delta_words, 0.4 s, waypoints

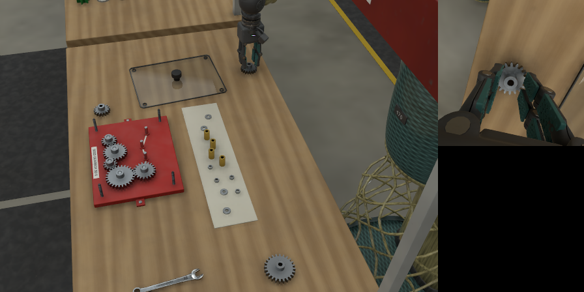R 112 1045 1484, 1 100 -1, -95 1 -31, 36. Base. Camera 1090, 0 71 71, 100 0 0

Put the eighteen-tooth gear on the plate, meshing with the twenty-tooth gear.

R right 1 down 12 away 1 tipaway 0 B500500500
